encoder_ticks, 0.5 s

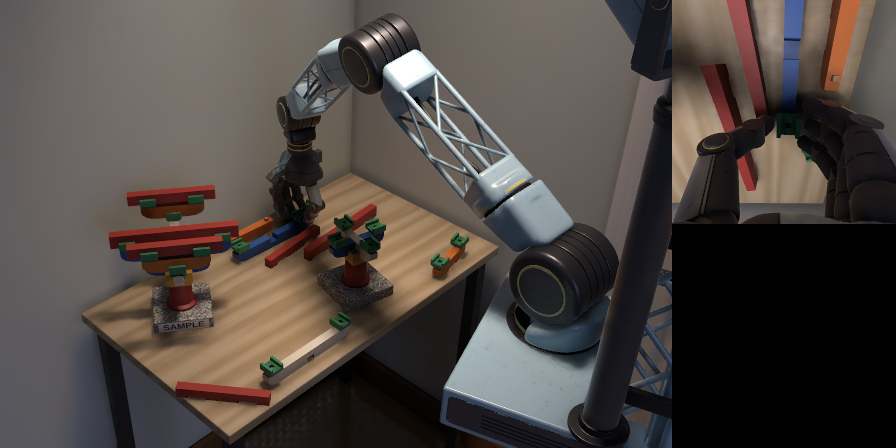R joints 19 56 -16 79 16 48 -18, 758 -380 56, -1 -1 -100, 94 -35 -1, 40, tips 0 -25 176, 30 32 178, 0 39 178, -30 31 178. Torso joints 470. Camera -102 1186 1226, 36 -74 -56, -89 -45 1
2260,2686,1868,2946,2235,2589,1841,40,0,-25,176,30,32,178,0,39,178,-30,31,178,470

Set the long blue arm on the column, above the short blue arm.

2231,2635,1863,3000,2229,2586,1859,40,0,-25,176,30,32,177,0,38,179,-30,31,178,470
